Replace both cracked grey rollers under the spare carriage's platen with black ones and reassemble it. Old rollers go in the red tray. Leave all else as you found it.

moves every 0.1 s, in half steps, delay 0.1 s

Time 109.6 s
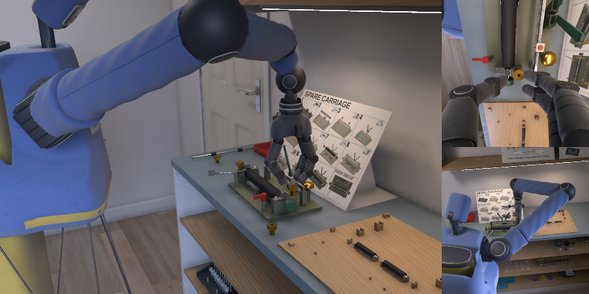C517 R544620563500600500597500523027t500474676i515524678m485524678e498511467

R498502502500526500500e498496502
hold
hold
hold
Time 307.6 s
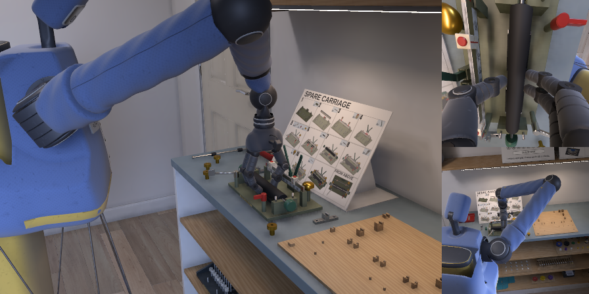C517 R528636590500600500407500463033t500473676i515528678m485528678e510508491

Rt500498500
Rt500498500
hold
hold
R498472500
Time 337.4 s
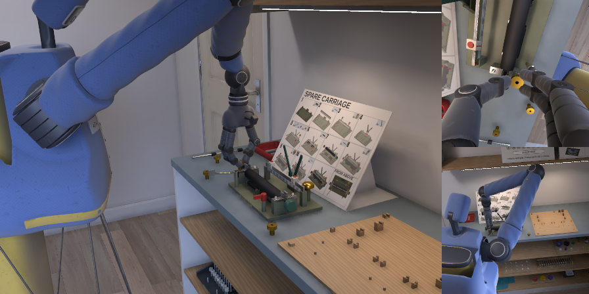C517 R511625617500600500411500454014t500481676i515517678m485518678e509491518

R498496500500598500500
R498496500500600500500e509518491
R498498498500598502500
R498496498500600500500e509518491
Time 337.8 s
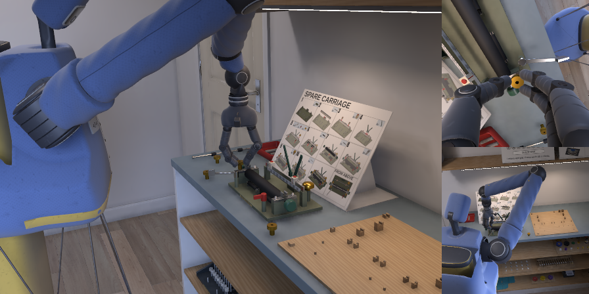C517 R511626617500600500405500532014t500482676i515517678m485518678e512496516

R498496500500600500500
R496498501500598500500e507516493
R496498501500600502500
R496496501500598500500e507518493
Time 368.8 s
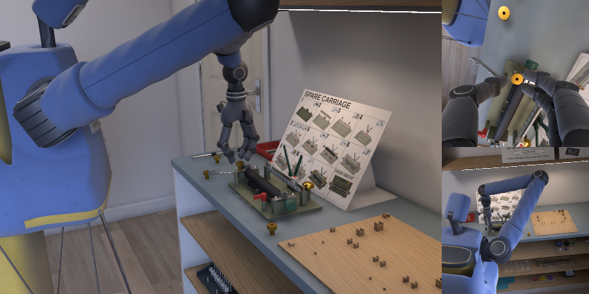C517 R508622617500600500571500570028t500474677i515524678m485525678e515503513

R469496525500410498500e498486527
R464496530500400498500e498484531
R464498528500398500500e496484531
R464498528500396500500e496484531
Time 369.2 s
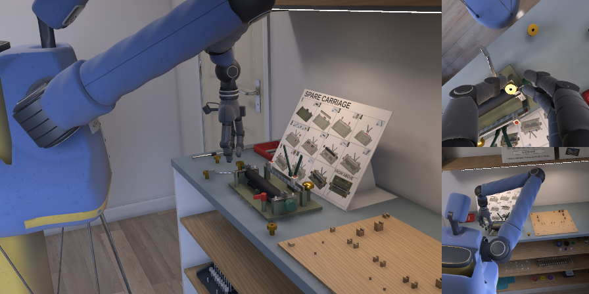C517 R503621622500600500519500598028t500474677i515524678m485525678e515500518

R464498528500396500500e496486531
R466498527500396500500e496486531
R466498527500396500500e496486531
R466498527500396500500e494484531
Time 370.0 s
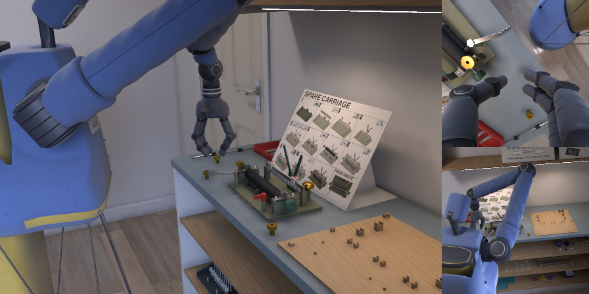C517 R488622633500600500401500516028t500474677i515524678m485525678e511491536

R473510520502396500500e494492529
R476514518500396498500
R480518515500396498500
R486524512500398500500e503504522
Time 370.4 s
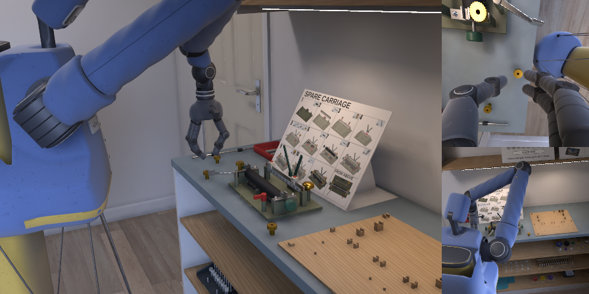C517 R484624636500600500412500452028t500474677i515524678m485525678e510489541

R489528510500398500500e505504518
R491530507502400500500e503506518
R492530503500406500500
R496526503500424500500
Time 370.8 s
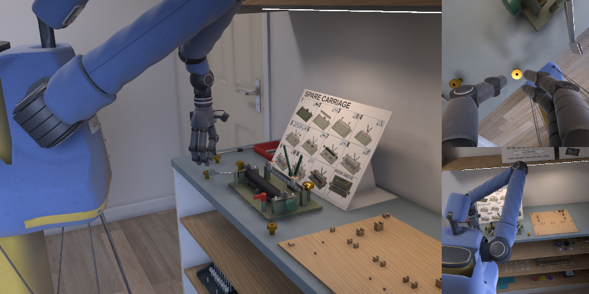C517 R482632638500600500474500403028t500474677i515524678m485525678e511490548

R498518500500446500500
R498510500502472500500
hold
hold
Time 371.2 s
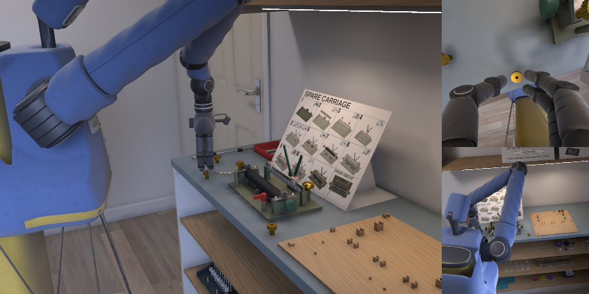C517 R482635638500600500499500400028t500474677i515524678m485525678e511491549

hold
R496510503
R496524501
R498530500e510518513
R498524500e508514511
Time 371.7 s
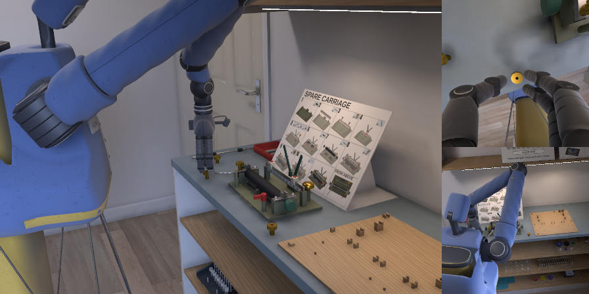C517 R482637638500600500499500400028t500474677i515524678m485525678e513493549

R498512500
hold
R498498500
Rt500505500i500495500m500495500
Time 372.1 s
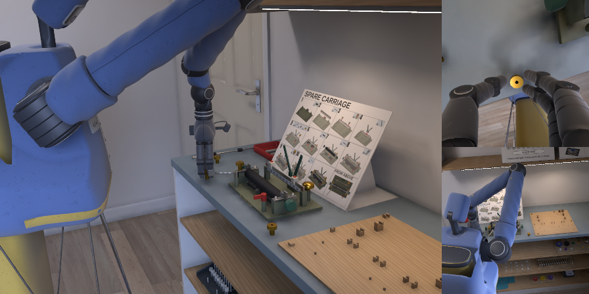C517 R482641637500600500499500400028t500474677i515524678m485525678e513494551

Rt500506500
Rt500506500i500495500m500494500
Rt500501500i500499500m500499500
Rt500504498i500497499m500497499
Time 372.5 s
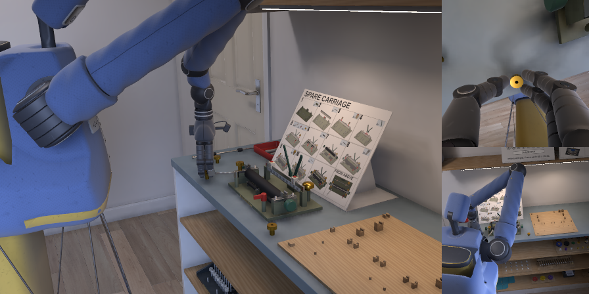C517 R482641637500600500499500400018t500479677i515520678m485520678e513495551

Rt500504498i500497499m500497499
hold
hold
R498474502500492498500
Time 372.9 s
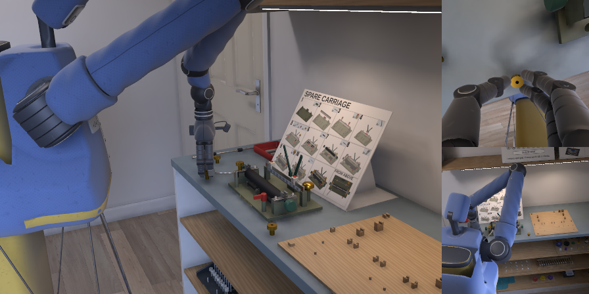C517 R482641637500600500499500400016t500481676i515519678m485519678e513495551

R498446500500486498500
R505422491500478500500
R513416480498472500500e465448442
R527426466498468500500e468454430
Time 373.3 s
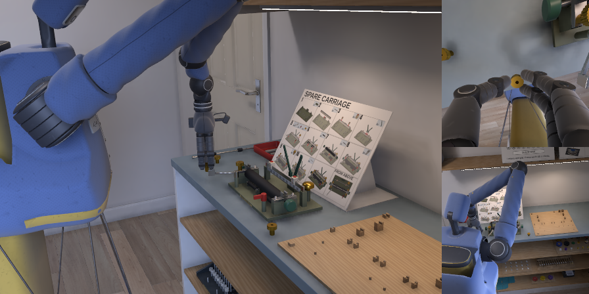C517 R483629636500600500511500401016t500481676i515519678m485519678e508485543

R539446450498468500500i500497499m500497499e474468419
R553470432500470500500e484488407
R563486422500470500500t500503499e488498403
R567496416498470500500i500497499e490506404
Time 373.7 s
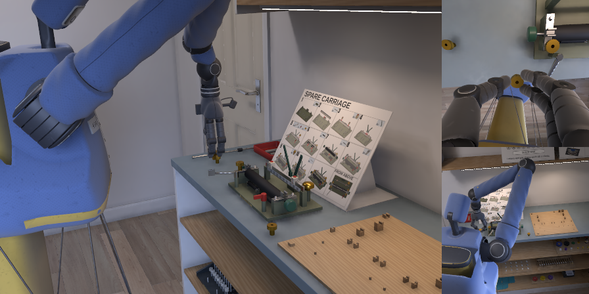C517 R491620626500600500530500405016t500481676i515519678m485519678e504481530

R567498418498470500500e489510411
R565496418500472498500e483508413
R565496416500472498500
R565498416498472498500
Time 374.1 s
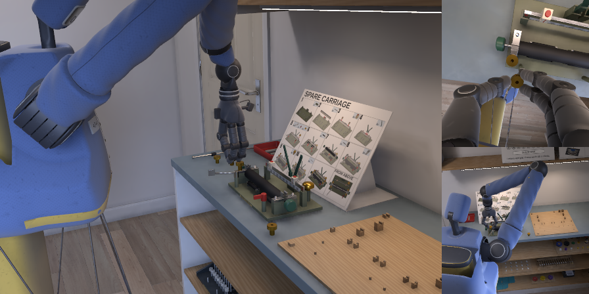C517 R505620609499600501550501413015t500481676i515518678m485519678e501482510

R567498416498472498500
R567498418498472498500
R565498418498472498500e490536421
R567496418498470498500e493542422
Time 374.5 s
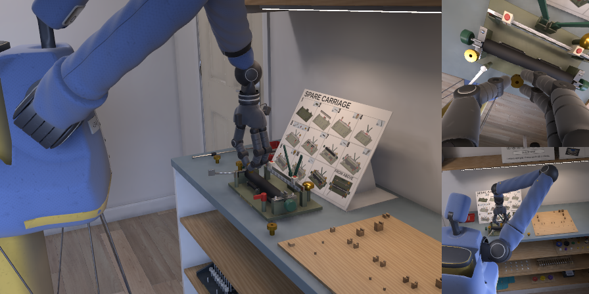C517 R519620590499600501566501425015t500481676i515518678m485519678e497485493

R565498416498472498500e493550422
R565498418498472498500e493552426
R561498422498474498500
R553498434497478496500
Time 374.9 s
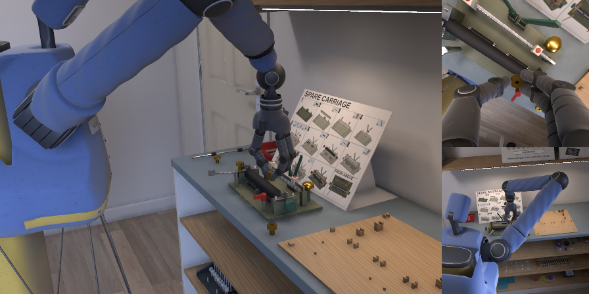C517 R533620573499600501581501441015t500481676i515518678m485519678e495495477

R539498452497482496500
R522504473498486498500
R508512489498490498500
R502510498
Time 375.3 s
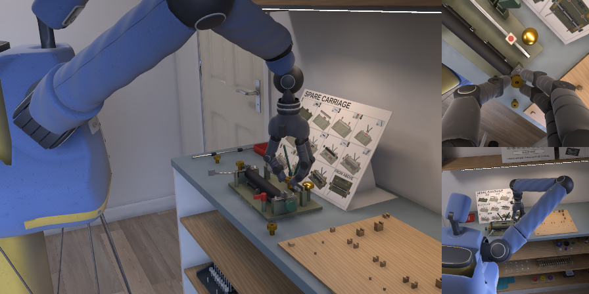C517 R543621561499600500588501453015t500481676i515518678m485519678e493499470

hold
hold
hold
hold
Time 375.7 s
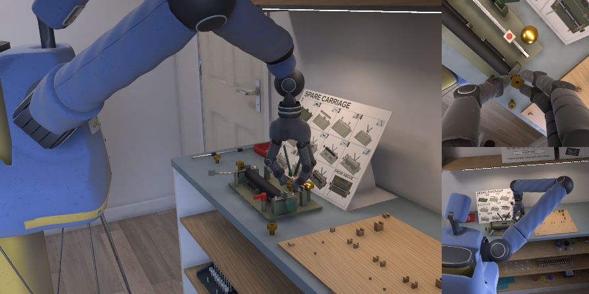C517 R543622561500600500589500454015t500481676i515518678m485519678e493499470

R501498504
R501500508
R503500510
R503500510
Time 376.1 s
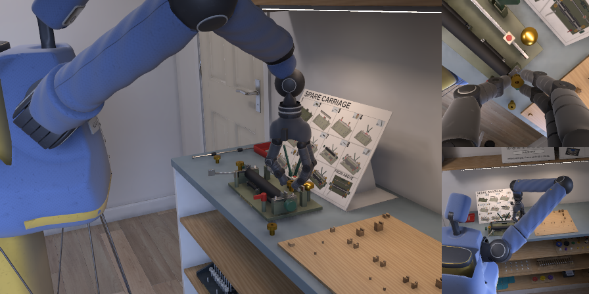C517 R543622562500600500589500454015t500481676i515518678m485519678e494499471

R501502510
R501504510
R501504508
R499506504
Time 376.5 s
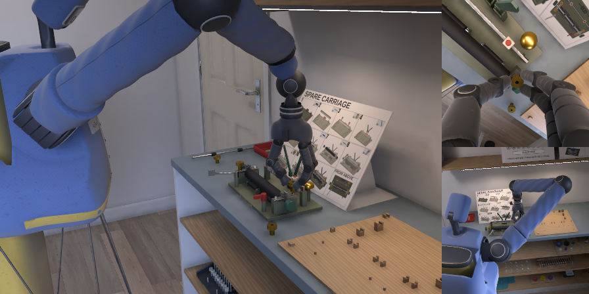C517 R544623563500600500589500454015t500481676i515518678m485519678e495500473

R496508503
R498508500
R498504502
hold
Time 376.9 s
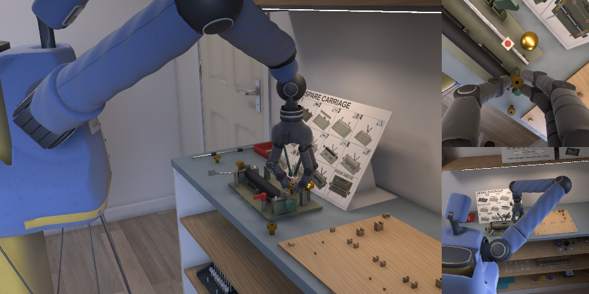C517 R545625563500600500589500454015t500480676i515518678m485518678e496501473

R498496502
hold
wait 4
R498496502502540500500t500505499i500497499m500497499
R499496504502580500500t500507498i500495498m500495498
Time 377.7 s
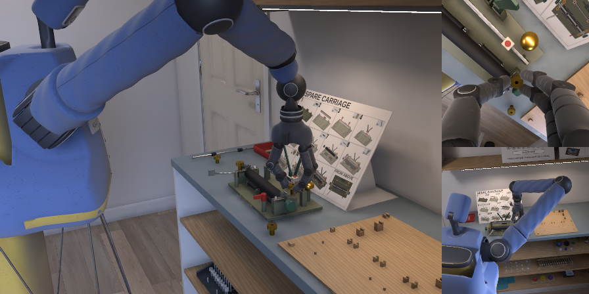C517 R545625563500600500588500452015t500480676i515518678m485518678e496501473

R500498502500598502500e507520493
R501496504500600502500
R501496504500600500500
R500496502500598500500e507520493
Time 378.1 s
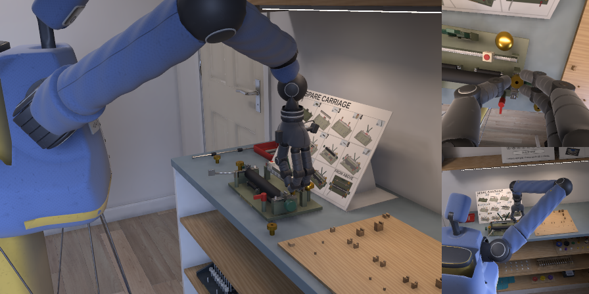C517 R545625564500600500528500404014t500481676i515517677m485518677e498506471

R500496502500598500500
R500496502500598500500
R502496500500598500500e505518495
R502496500500600500500
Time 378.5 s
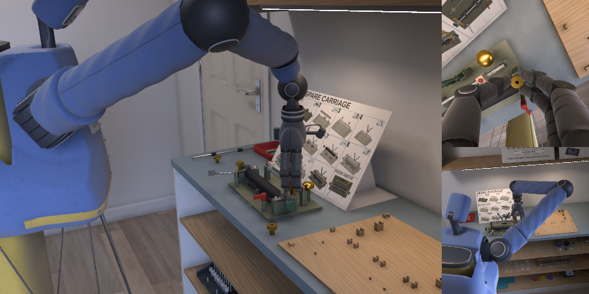C517 R545625564500600500459500409014t500481676i515517677m485518677e499509469

R500496500500600500500
R500496498500598500500e505520495
R500496498500598502500
R500496500500600502500e503514495
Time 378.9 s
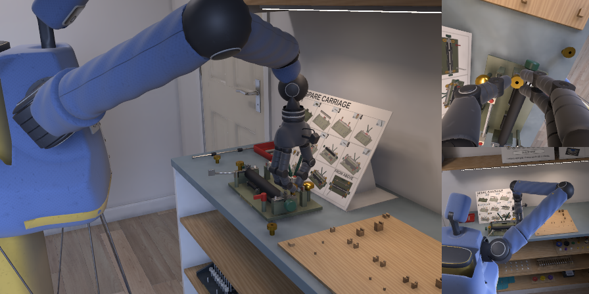C517 R546625563500600500414500450014t500481676i515517677m485518677e499511468

R500496498500600500500
R498496498498598500500
R498496498500600500500e503516493
R498496498500600500500
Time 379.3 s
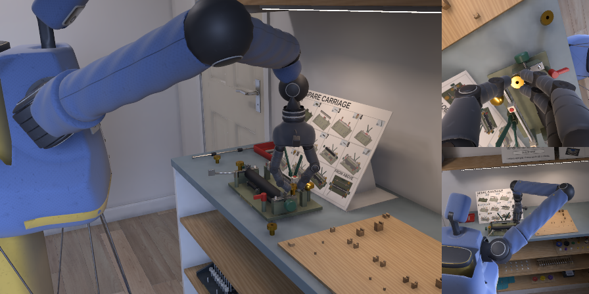C517 R546625563500600500402500519014t500482676i515518677m485518677e500514467

R496496499500600500500
R496496499500598502500e503516495
R496496501500598502500
R496496501500600500500e501512496
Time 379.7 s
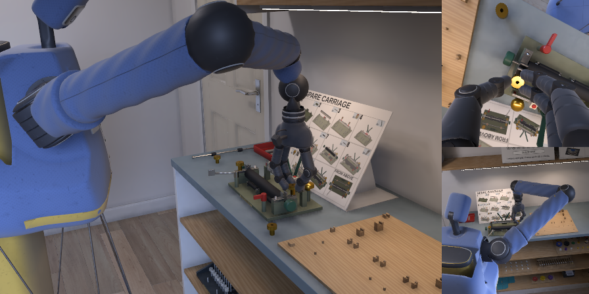C517 R545625562500600500446500584014t500482676i515518677m485518677e500517466

R496496501500598500500
R496496503500596500500e498494502
R496496503500596500500e495480505
R496494503500596500500
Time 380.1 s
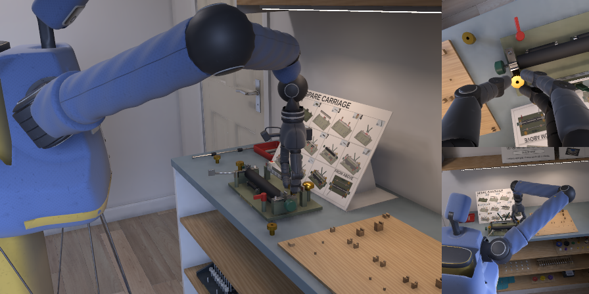C517 R545625562500600500513500599014t500482676i515518677m485518677e500516466

R496496503500598500500e501510496
R496496503500600502500
R496496503500598500500e502510498
R498496502500598500500t500505498i500496499m500497499
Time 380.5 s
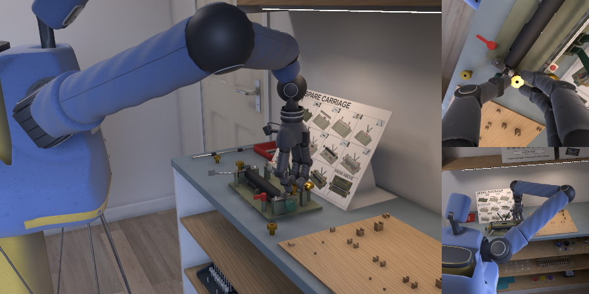C517 R544625563500600500574500567014t500481676i515518677m485517677e500518466

R499496504500598500500t500502500i500498500m500499500e503512495
R499496504500600500500t500499500i500501500m500501500
R498496502500582500500t500498500i500503500m500503500
R498498502500544500500t500498499i500504500m500504500
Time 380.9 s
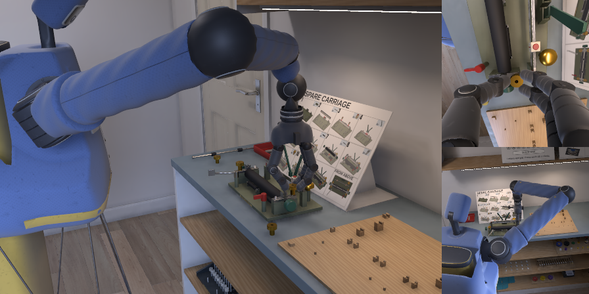C517 R544625563500600500600500506017t500479677i515519678m485518677e501520465

R498496502500512500500t500498499m500503500
R496496503
hold
R496498501500482500500t500499500e496496499
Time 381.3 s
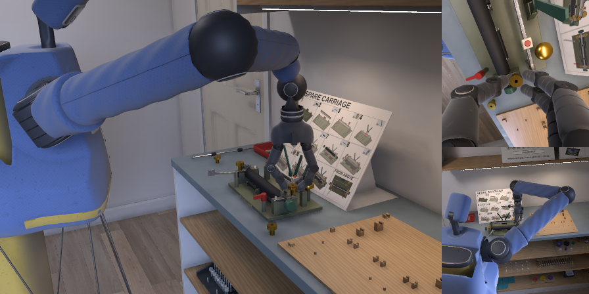C517 R544625563500600500600500501022t500477676i515522678m485521677e501520465

R498496500500444500500m500501500
R498492500500412500500i500501500e493488497
R498492500500400500500m500502501e496490499
R498494500500400498500e496490499
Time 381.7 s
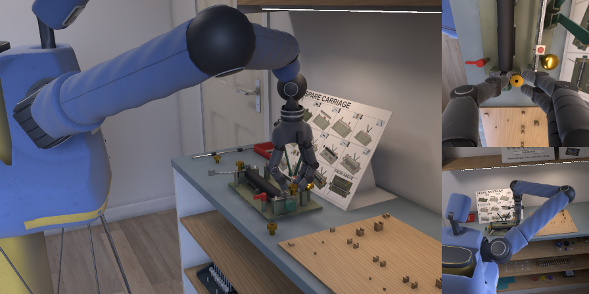C517 R544625563500600500586500551023t500476676i515522678m485522677e500518466

R500496500500400498500
R500494500500398498500e496490501
R500496500500400500500
R500496502500400500500e496490503
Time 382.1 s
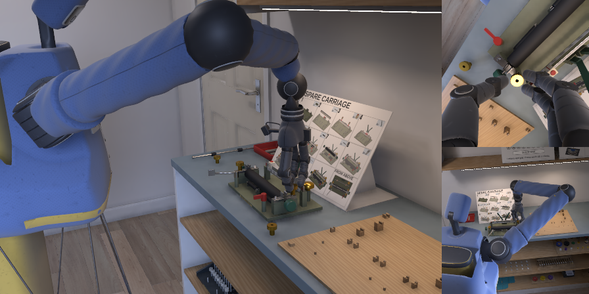C517 R545624562500600500530500595024t500476676i515522678m485523678e499515466

R500498502500400500500
R500496502500398498500
R498496502500398498500e497488505
R498496502500400498500
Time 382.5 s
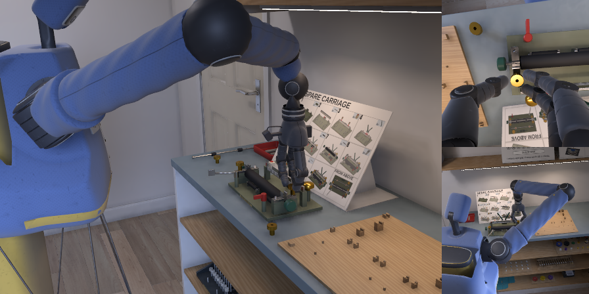C517 R545624562500600500459500591024t500476676i515522678m485523678e499513467

R499496504500400498500
R501498504500400500500e499490506
R501498504498400500500
R499496504500400498500e497484508
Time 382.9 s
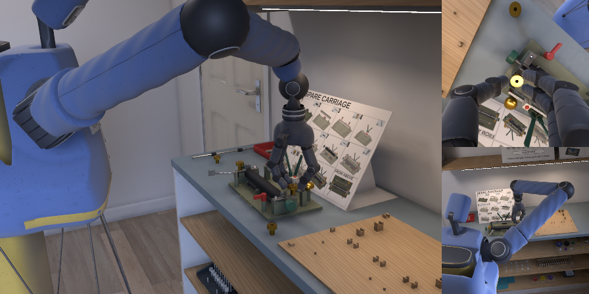C517 R546624563499600500413499549024t500476676i515522678m485523678e498511468

R497498505500400498500
R497496505500398498500
R497496505500400500500e497488507
R499496504500400500500
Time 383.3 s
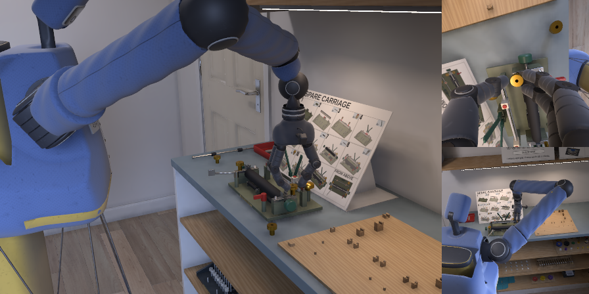C517 R546624563500600500405500470024t500476676i515522678m485523678e498506470

R497496505500400498500e495486505
R494498503500400498500
R494498503500398500500e497486505
R496496503500400500500
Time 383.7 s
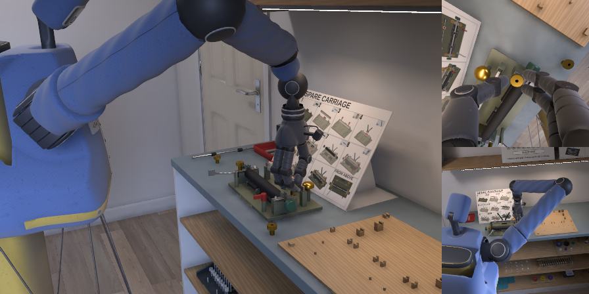C517 R545624564500600500449500414024t500476676i515522678m485523678e497503472

R496496503500400498500e495486505
R494498503500400498500
R494496501500400500500e495486505
R496498501500398500500
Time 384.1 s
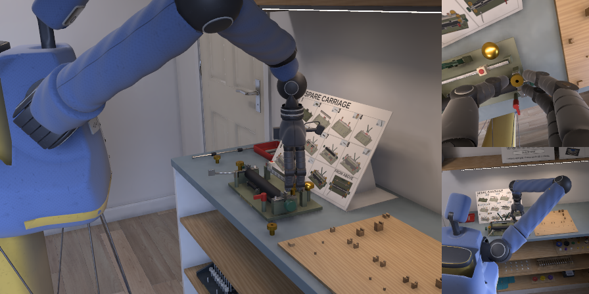C517 R545624564500600500518500402024t500476676i515522678m485523678e496499474

R496500501500398500500e495486507
R494502501500400500500t500504500i500496500m500495500
R496500501500400500500e495486507
R496500499500412498500i500496500m500495500
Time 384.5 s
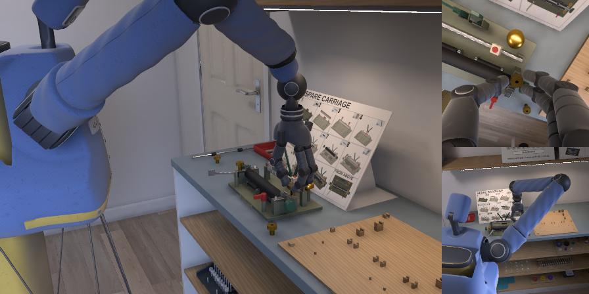C517 R544625564500600500579500439019t500479676i515520678m485520678e494496476

R496500501500446498500t500500501i500500501m500499500
Rt500503499i500499499m500498499
Rt500505498i500496498m500496498
hold
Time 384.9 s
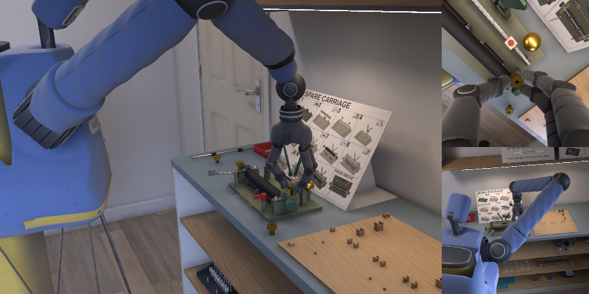C517 R544625563500600500591500459016t500480676i515519677m485518678e494495476

R498496502500512500500t500505498m500496499
R498496502500548500500t500506498i500496499m500496499e505510495
R499496504500582502500
R501496504500596500500t500507497i500495499m500494498
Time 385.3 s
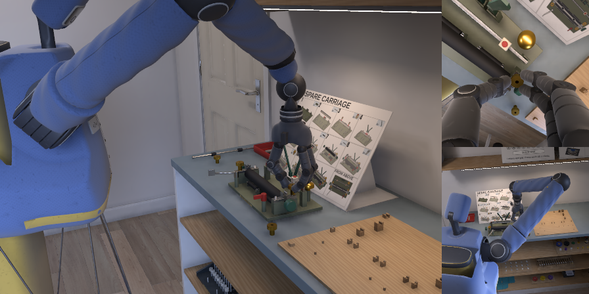C517 R544625564500600500575500433014t500481676i515518677m485518678e495496475

R501496504500598500500t500508497i500494498m500493497e506522489
R500496502500600500500t500509496i500494498m500492497
R500496502500602500500t500510496e507520491
R500496502500602500500i500494498
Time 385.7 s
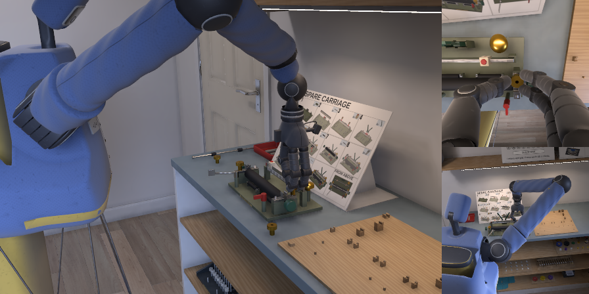C517 R545625564500600500512500401013t500481676i515517677m485517677e496500473

R500496502500602500500e507520491
R500496500500602500500
R500496500500604500500e504520489
R500496500500604500500
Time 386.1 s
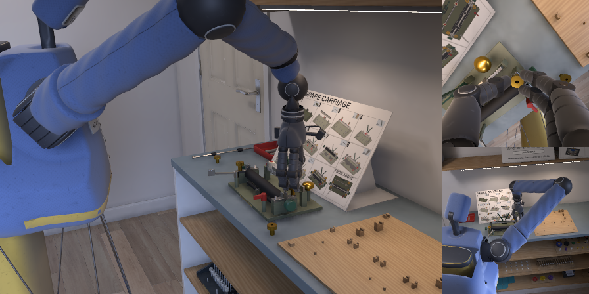C517 R545625564500600500442500418013t500481676i515517677m485517677e497504472

R500496500500604500500
R500496500500602500500e505520491
R498496498500600502500
R498496498500600502500e503516490
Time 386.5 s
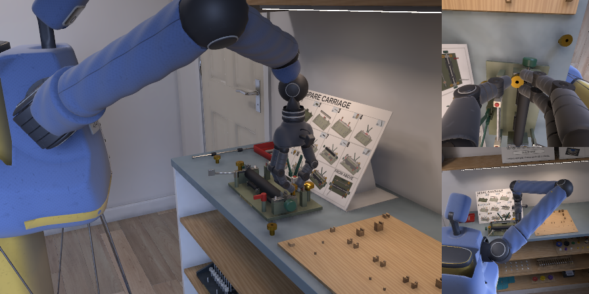C517 R546625563500600500402500479013t500481676i515517677m485517677e498508470

R498496498500598500500
R496496499498598500500
R496496501500598500500e505518493
R496496501500600500500
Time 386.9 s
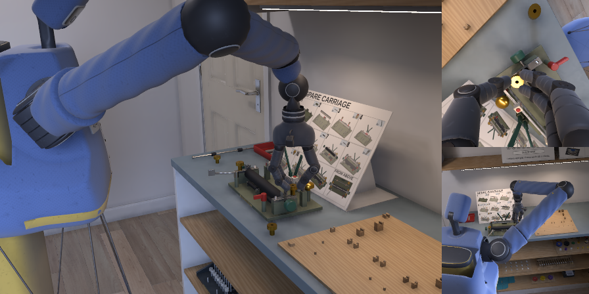C517 R546625563500600500412500548013t500481676i515517677m485517677e499511468

R496496501500598500500e503516493
R496496501500598502500
R496496501500598502500e503516493
R496496501500598500500
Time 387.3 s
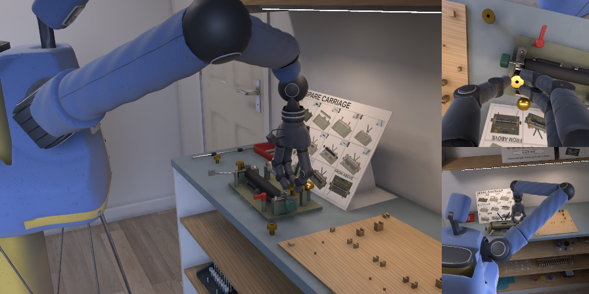C517 R545625562500600500457500590013t500481676i515517677m485517677e499513467

R494496501500598500500e501514492
R494496501500600500500
R496496503500600500500
R496496503500600500500e503516495
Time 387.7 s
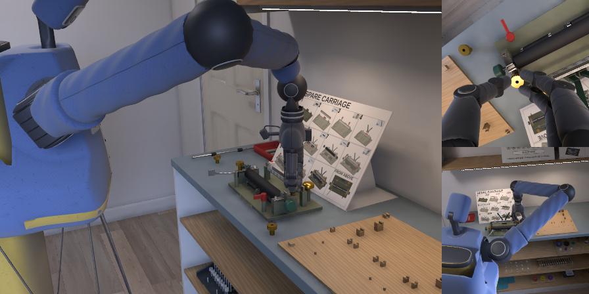C517 R545625562500600500535500594013t500481675i515517677m485517677e500517466

R496496503500598502500
R497496505500598502500e503512495
R497496505500600500500t500505499i500497499m500496499
R497496505500598500500t500501500i500500501m500500501e503514495
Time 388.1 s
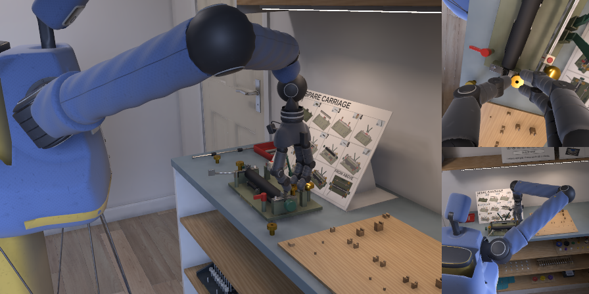C517 R544625563500600500583500556013t500481676i515517677m485517677e500518466

R496496503500592500500t500499500i500502500m500502500
R498496502500560500500t500497500i500503500m500503500
Rt500498499
hold
